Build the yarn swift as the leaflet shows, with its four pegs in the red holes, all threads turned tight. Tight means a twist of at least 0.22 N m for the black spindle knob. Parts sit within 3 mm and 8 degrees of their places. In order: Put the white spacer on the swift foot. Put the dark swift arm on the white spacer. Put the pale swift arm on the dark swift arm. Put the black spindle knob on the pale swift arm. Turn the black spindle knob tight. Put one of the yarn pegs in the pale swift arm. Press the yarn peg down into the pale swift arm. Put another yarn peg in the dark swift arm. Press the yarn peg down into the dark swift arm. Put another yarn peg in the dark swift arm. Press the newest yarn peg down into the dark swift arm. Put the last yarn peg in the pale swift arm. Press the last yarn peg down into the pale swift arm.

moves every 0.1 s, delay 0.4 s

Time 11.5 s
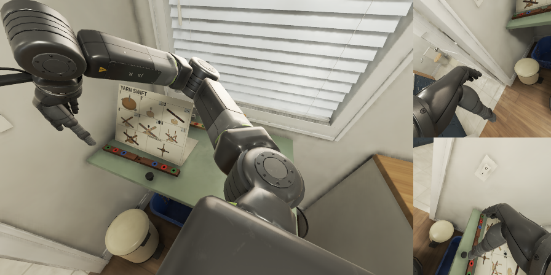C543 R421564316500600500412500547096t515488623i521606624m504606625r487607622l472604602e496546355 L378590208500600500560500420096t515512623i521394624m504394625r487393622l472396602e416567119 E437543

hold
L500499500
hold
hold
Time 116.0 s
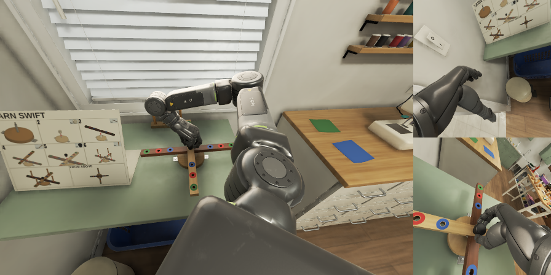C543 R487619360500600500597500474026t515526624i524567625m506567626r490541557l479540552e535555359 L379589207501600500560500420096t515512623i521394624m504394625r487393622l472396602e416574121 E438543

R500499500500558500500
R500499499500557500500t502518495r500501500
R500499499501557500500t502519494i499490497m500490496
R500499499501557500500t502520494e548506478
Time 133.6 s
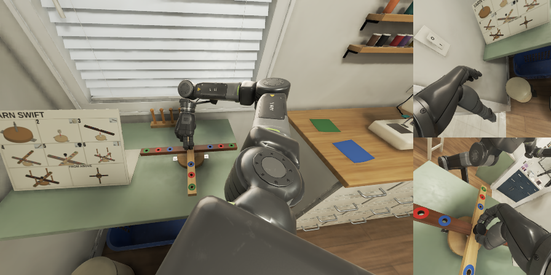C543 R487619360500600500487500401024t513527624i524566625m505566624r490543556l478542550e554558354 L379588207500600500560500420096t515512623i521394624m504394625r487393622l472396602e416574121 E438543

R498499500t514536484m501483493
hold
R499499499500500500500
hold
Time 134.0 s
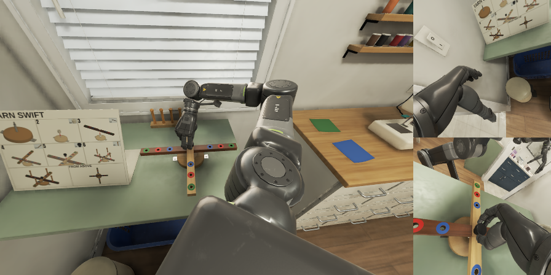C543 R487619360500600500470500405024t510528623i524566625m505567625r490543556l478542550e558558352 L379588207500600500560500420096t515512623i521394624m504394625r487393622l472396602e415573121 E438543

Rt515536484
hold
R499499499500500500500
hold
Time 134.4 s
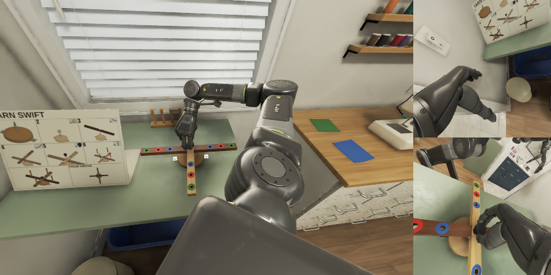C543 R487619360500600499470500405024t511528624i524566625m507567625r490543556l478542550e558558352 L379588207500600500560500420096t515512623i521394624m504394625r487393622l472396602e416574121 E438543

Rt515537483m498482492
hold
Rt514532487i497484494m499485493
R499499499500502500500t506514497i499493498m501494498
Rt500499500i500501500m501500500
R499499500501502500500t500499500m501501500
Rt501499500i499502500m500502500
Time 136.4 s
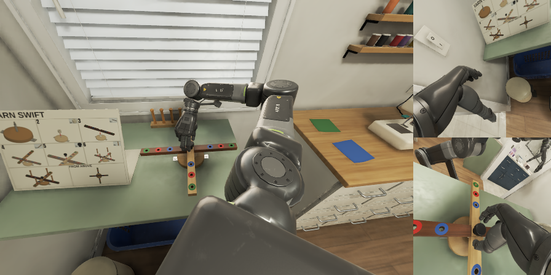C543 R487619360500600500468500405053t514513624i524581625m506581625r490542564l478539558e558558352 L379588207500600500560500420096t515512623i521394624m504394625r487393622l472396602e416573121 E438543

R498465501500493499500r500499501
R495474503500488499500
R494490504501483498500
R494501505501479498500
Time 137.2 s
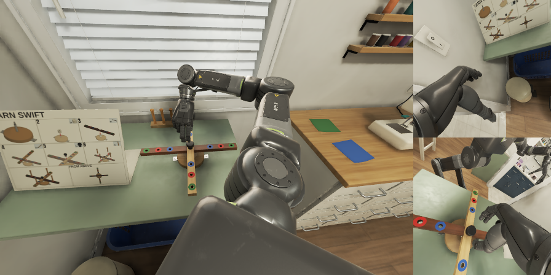C543 R486606361502600501486501401053t514513624i524581625m506581625r490540566l479539559e554557354 L379588207500600500560500420096t515512623i521394624m504394625r487393622l472396602e416573121 E438543

R495504505502479499500
R494504505501479499500
R495503506501479499500e481496504
R495503506502479499500
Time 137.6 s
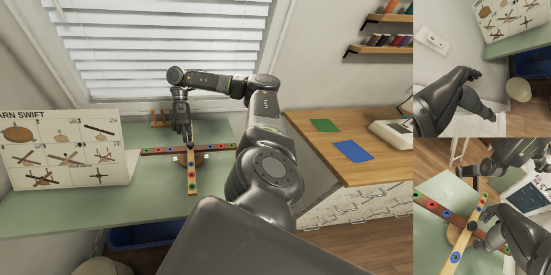C543 R484608363502600503512502401053t514513624i524581625m506581625r490540566l479539559e545556357 L379589207501600500560500420096t515512623i521394624m504394625r487393622l472396602e416574121 E438543

R495503506502479499500
R495504505502479499500
R495504505502479500500
R495504505502479500500
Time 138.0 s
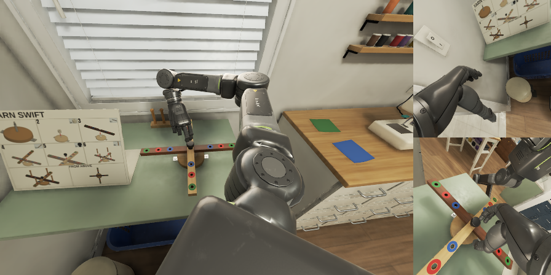C543 R482610366502600505542504410053t514513624i524581625m506581625r490540566l479539559e538555359 L379589207501600500560500420096t515512623i521394624m504394625r487393622l472396602e416573121 E438543

R495503506502479500500
R495502509502479500500
R495500513501480500500e488494501
R495497519501480499500e488489500
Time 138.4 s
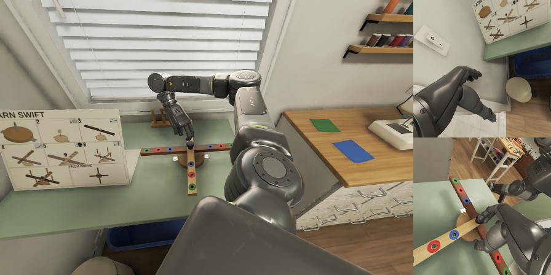C543 R480612369501600508566506425053t514513624i524581625m506581625r490540566l479539559e532555360 L379589207501600500560500420096t515512623i521394624m504394625r487393622l472396602e416573121 E438543

R494494526501479499500e486487500
R493492531501479498500e485488499
R493492535500479498500e482489500
R493490536500479498500e483487497
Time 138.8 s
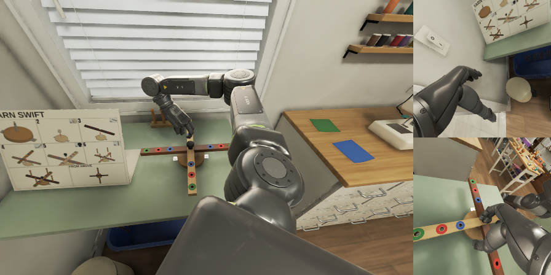C543 R478612373498599510585507447053t514513624i524581625m506581625r490540566l479539559e528554360 L379588207501600500560500420096t515512623i521394624m504394625r487393622l472396602e416573121 E438543

R493490537501479498500e483488498
R493489538501479498500e484491498
R493490538501479498500e486492497
R493490538501479498500e489495497
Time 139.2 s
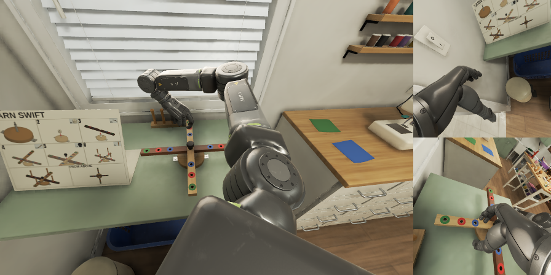C543 R475610385498600509596505473053t514513624i524581625m506581625r490540566l479539559e522549360 L379589207501600500560500420096t515512623i521394624m504394625r487393622l472396602e416573121 E438543

R493490537502479499500e490496498
R493490537502479499500
R493490537502479499500
R494495536502480498500
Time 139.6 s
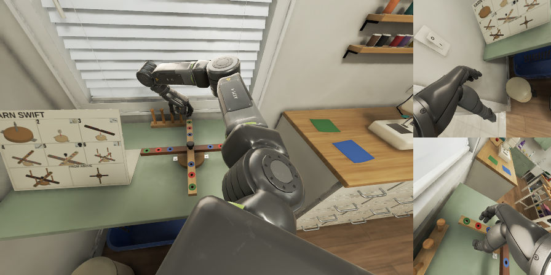C543 R473606400498600509600502502053t514513624i524581625m506581625r490540566l479539559e515545359 L379589207501600500560500420096t515512623i521394624m504394625r487393622l472396602e416573121 E438543

R494502532502482499500
R496511522501487499500
R498515511
R500513502
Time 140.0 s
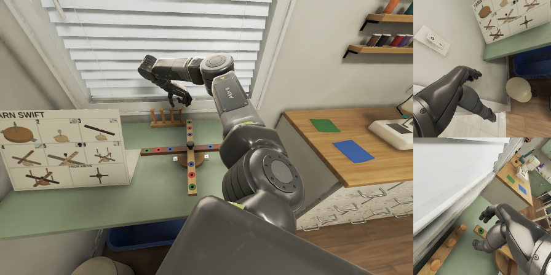C543 R470602415497599510596500529053t514513624i524581625m506581625r490540566l479539559e511544358 L379589207501600500560500420096t515512623i521394624m504394625r487393622l472396602e416574121 E438543

R500507500501500501500
hold
R501500499
hold
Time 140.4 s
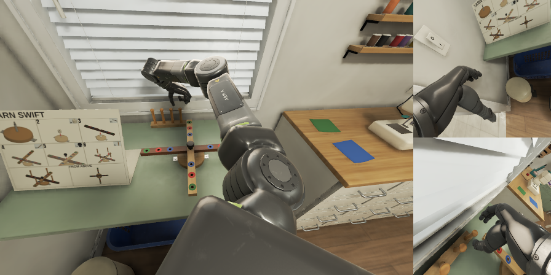C543 R469607423497599510590498543053t514513624i524581625m506581625r490540566l479539559e508546358 L379589207501600500560500420096t515512623i521394624m504394625r487393622l472396602e416573121 E438543

hold
hold
R500499499
hold
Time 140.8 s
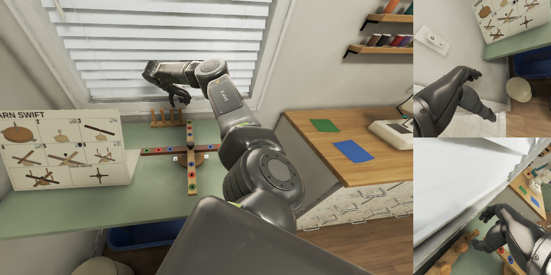C543 R469608423497599511590498543053t514513624i524581625m506581625r490540566l479539559e508547358 L379589207501600500560500420096t515512623i521394624m504394625r487393622l472396602e416574121 E438543

hold
R501498498
hold
R501498499
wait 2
R498511499t501505500i500496500m500496500
R497521499499500500500i500495500
R497521499t500505500i500495500m500496500
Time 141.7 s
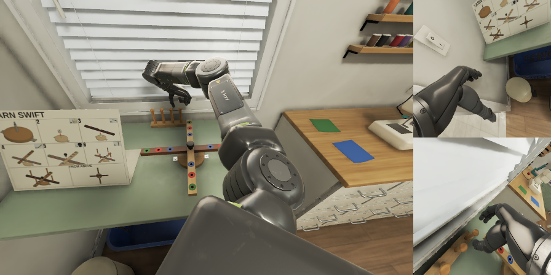C543 R469608423497599511590498543053t514513624i524581625m506581625r490540566l479539559e508547358 L379589207501600500560500420096t515512623i521394624m504394625r487393622l472396602e416574121 E438543

R499512499t500504500i500495500m500496500
R500504499t500503500i500495500m500496500
Rt500503500i500495500m500496500
R501499499t500503500i500495500m500496500
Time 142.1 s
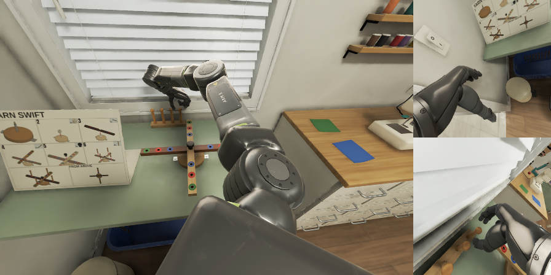C543 R468613423497599510590499543045t515517624i524577625m506577625r490540566l479539559e507549358 L379589207501600500560500420096t515512623i521394624m504394625r487393622l472396602e416573121 E438543

Rt500504500i500495500m500496500
Ri500495500m500496500
Rt500504500i500495500m500496500
R500497499t500504500i500495500m500496500
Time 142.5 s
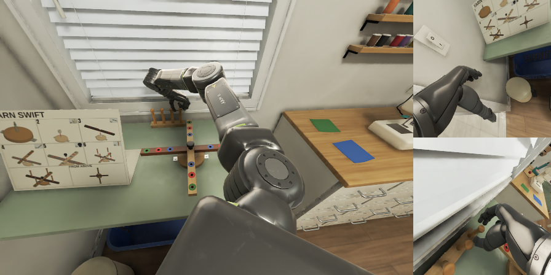C543 R468616423497599510590499543036t515520624i524571625m506572625r490540566l479539559e506551358 L379589207501600500560500420096t515512623i521394624m504394625r487393622l472396602e416574121 E438543

R500495499t500504500i500495500m500496500
R500491499t500504500i500495500m500496500
R501488499t500504500i500495500m500496500
R501484500t500504500i500496500m500496500
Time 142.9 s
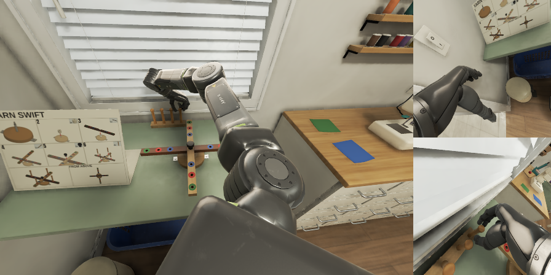C543 R468616423497599510590499543026t515525624i524564625m506567625r490540566l479539559e506551358 L379589207501600500560500420096t515512623i521394624m504394625r487393622l472396602e416574121 E438543

R501480499t500504500m500496500
R500473498t500504500m500496500
R501469493t500504500m500496500
R502470477500502501500t500504500
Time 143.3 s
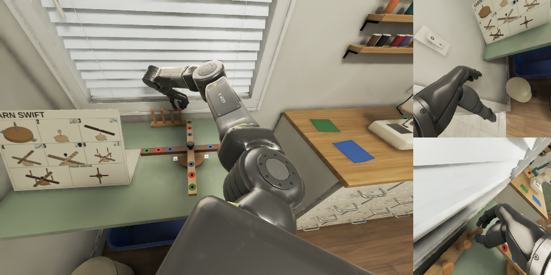C543 R467613422497599510590499543017t515529624i524559626m506563625r490540566l479539559e506549358 L379589207501600500560500420096t515512623i521394624m504394625r487393622l472396602e416574121 E438543

R503476459500505501500t500501500i500499500m500499500
R504485446499506502500t500506498i500496499m500498499r500500499l500500499
R504492441499507502500t499500500i500499500m500500501r500501500l500500501
R504497439498507502500t500505499i499498499m500498499r500500499l500500499
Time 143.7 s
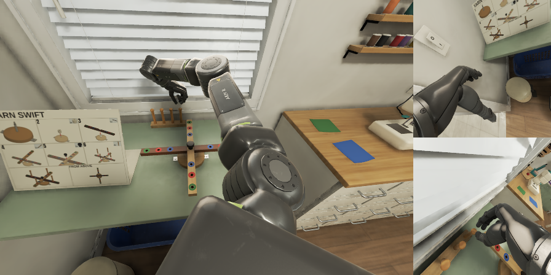C543 R468602421497599510590499543008t516534624i524557626m506557625r490540566l479539559e508545358 L379589207501600500560500420096t515512623i521394624m504394625r487393622l472396602e416574121 E438543

R504498440498507501500t501510497i499496498m500495498r500500497l500500497
R504498439498507501500t500499500i500501500m500499500r500500501l501500500e512494499
R505497439499507501500t499496501i501503501m500502501r500500501l500500501e508486497
R509496439499507501500t499495502r500500502e507482496
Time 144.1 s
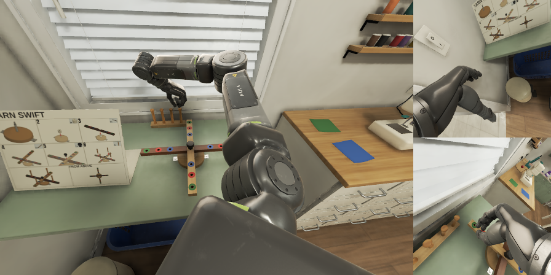C543 R468597401494599510593502536003t515537624i524554625m506556625r490540566l479539560e519542359 L379589207501600500560500420096t515512623i521394624m504394625r487393622l472396602e416574121 E438543

R513495440499507500500e506481495
R517493441499506499500e507482495
R520492443499506498500e507483495
R523491444499505498500e507485495
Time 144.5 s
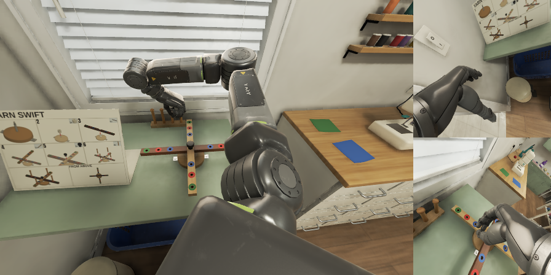C543 R470596380493599510596504528000t515539623i523555625m506555625r490540566l479539559e524540358 L379589207501600500560500420096t515512623i521394624m504394625r487393622l472396602e416574121 E438543

R524491445499505498500e505486495
R525490446500505497500
R525491447500506497500
R524497450500505497500
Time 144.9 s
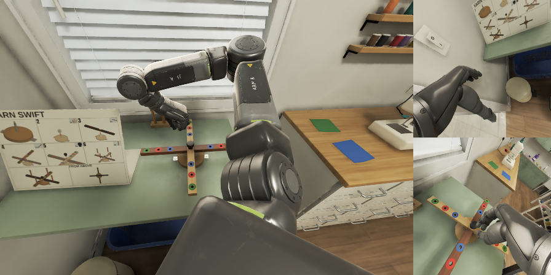C543 R477593355495599511598503520004t515537624i524556625m506556625r490540566l478539559e527533356 L379588207501600500560500420096t515512623i521394624m504394625r487393622l472396602e416574121 E438543

R520505456499504498500
R513512472499503498500
R505515487e492499501
R501512497e495500501
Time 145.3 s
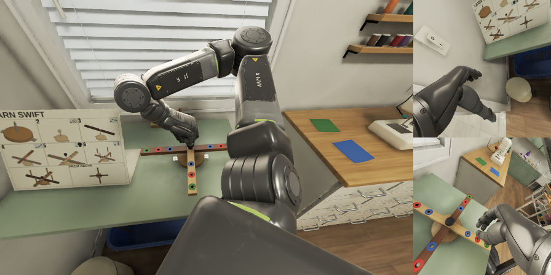C543 R486590334498599512599500513004t515537624i524556625m506556625r490540566l478539559e528528355 L379588207501600500560500420096t515512623i521394624m504394625r487393622l472396602e416574121 E438543

R500507500
hold
hold
hold
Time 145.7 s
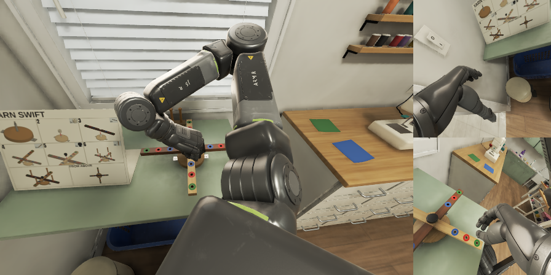C543 R491595325501599512599498511004t515537624i524556625m506556625r490540566l478539559e525527355 L379589207501600500560500420096t515512623i521394624m504394625r487393622l472396602e416574121 E438543

hold
hold
R500500501
hold
hold
R500499501
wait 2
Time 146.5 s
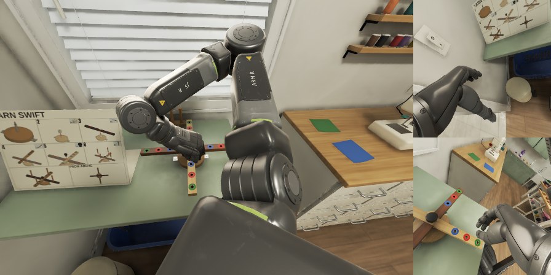C543 R491596325501599511599498510004t515537624i524556625m506556625r490540566l478539559e524527355 L379589207501600500560500420096t515512623i521394624m504394625r487393622l472396602e416574121 E438543

R498500508t500498500i500503500m500503500
R496501518500498500500t500492500i500509500m500509500
R493502532500497500500t500487500i500514500m500514500
R490502543500495500500t500483500i500517500m500516500
R488502551500495500500m500512500
R487502554500494500500e511508502
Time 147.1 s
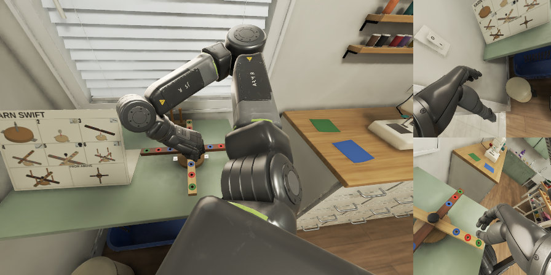C543 R490596327501599511599498510006t515536624i524557625m506558625r490540566l478539559e525528355 L379589208501600500560500420096t515512623i521394624m504394625r487393622l472396602e416574121 E438543

R487502556501494500500e508504501
R487501556501494500500e502501500
R486501556501494500500
R486501555501494501500
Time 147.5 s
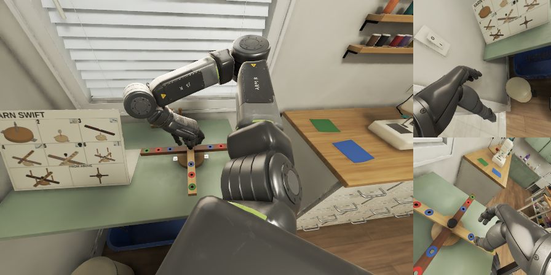C543 R486597343500599511599498516041t515519624i524575625m506575625r490540566l478539559e530533356 L379589207501600500560500420096t515512623i521394624m504394625r487393622l472396602e416574121 E438543

R486502556501494501500
R486502556501494500500
R486501556501494500500
R486501556501494500500e483505502
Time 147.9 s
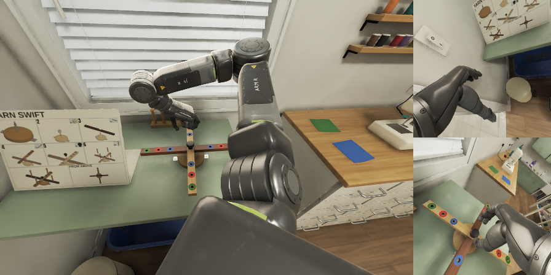C543 R481598365499599510597498524043t515518624i524576625m506576625r490540566l478539559e531534356 L379589207500600500560500420096t515512623i521394624m504394625r487393622l472396602e416574121 E438543

R486501556501493501500e481506502
R486502555501493501500e478511503
R485501556502494501500e475510501
R486503554502494500500e471514501
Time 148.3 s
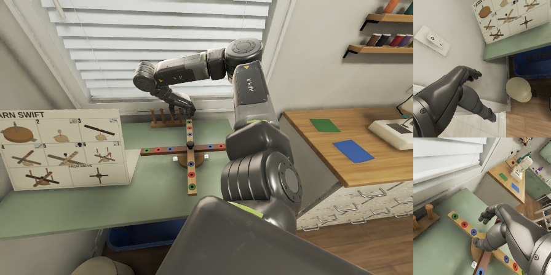C543 R476599387498599510595498531043t515518624i524576625m506576625r490540566l478539559e527535357 L379589207500600500560500420096t515512623i521394624m504394625r487393622l472396602e416574121 E438543

R487508548501494500500e469516500
R490515540501495500500e470517499
R493517525501497501500
R496515510
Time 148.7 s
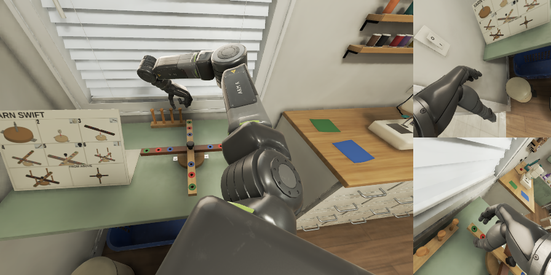C543 R471600409497599510592499538043t515518624i524576625m506576625r490540566l478539559e518538358 L379589207500600500560500420096t515512623i521394624m504394625r487393622l472396602e416574121 E438543

R498510501e499509502
R499505499e501508501 Le499502502
hold
hold
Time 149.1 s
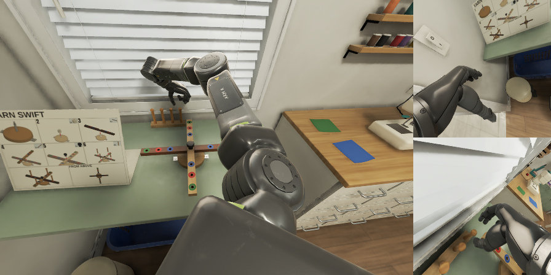C543 R468606422497599510590498543043t515518624i524576625m506576625r490540566l478539559e508544357 L379589207501600500560500420096t515512623i521394624m504394625r487393622l472396602e416573121 E438543

hold
hold
hold
hold
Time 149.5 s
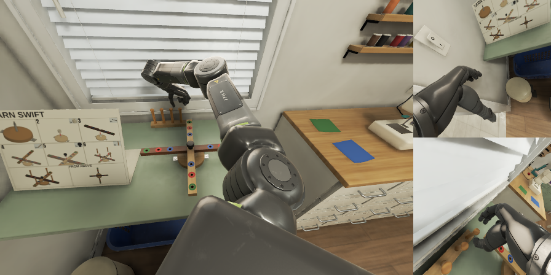C543 R468608423497599511590498544043t515518624i524576625m506576625r490540566l479539559e507547358 L379588207501600500560500420096t515512623i521394624m504394625r487393622l472396602e416574121 E438543

hold
R501498499
R501498498
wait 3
R501510500t500504500i500498500m500498500
R500521500t500506500i500495500m500495500
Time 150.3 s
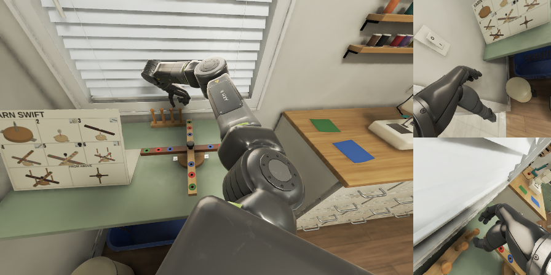C543 R468608422496599511590499544043t515518624i524576625m506576625r490540566l479539559e508547358 L379589207501600500560500420096t515512623i521394624m504394625r487393622l472396602e416574121 E438543

R500522500
R500513500t500505500i500495500m500495500
Rt500504500i500495500m500495500
R501501499t500504500i500495500
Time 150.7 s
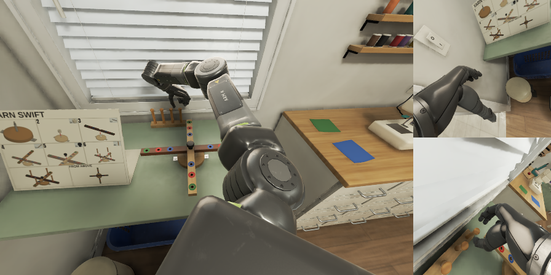C543 R468609422496599511590499544042t515518624i524576625m506576625r490540566l479539559e508547358 L379589207501600500560500420096t515512623i521394624m504394625r487393622l472396602e416574121 E438543

Rt500504500i500495500m500495500
Rt500504500i500495500m500495500
Rt500504500i500495500m500495500
Rt500504500i500495500m500495500
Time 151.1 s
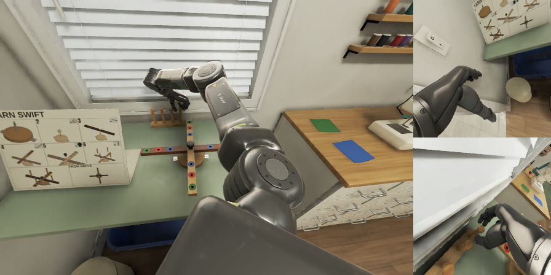C543 R468615423496599511590499544028t515525624i524568625m506569625r490540566l478539559e507550358 L379589207501600500560500420096t515512623i521394624m504394625r487393622l472396602e416574121 E438543

Rt500504500i500495500m500495500
Rt500505500i500495500m500495500
Rt500504498i499499499m500499499
Rt501511497i499497499m500497498r500501498l500500498
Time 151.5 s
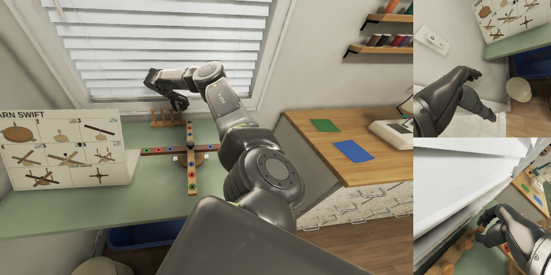C543 R468616423496599511590499544017t515530624i524562625m506563625r490540566l479539559e507550358 L379589207501600500560500420096t515512623i521394624m504394625r487393622l472396602e416574121 E438543

Rt502516494i499495497m500494496r500500497l501500497
R500498499i499493498r500500497
R500496499i499492498m499492497r500500497l501501497
R500493499t501514496r500500497
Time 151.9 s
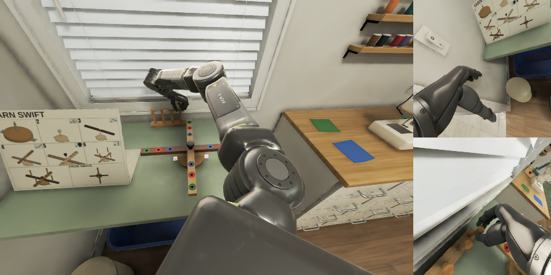C543 R468616423496599511590499544014t515531625i524559626m506561626r490540566l479539559e507550358 L379589207501600500560500420096t515512623i521394624m504394625r487393622l472396602e416574121 E438543

R500489499r500500497l500500498
R501486500i498493497r500500497l500500498
R500482500
R501477498r500501497l500501498
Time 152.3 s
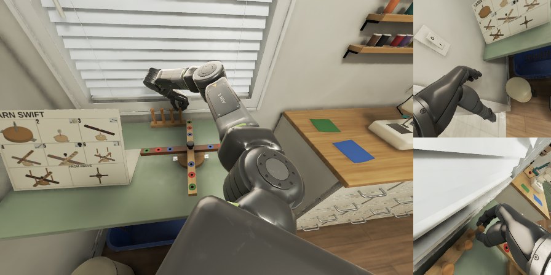C543 R468615422497599511590498544011t515534624i524559625m506561625r490540562l479540556e507550358 L379589207501600500560500420096t515512623i521394624m504394625r487393622l472396602e416574121 E438543

R501470496500501500500
R502469485499502500500
R502472468499503501500r499501499l500501499
R504480452499504502500
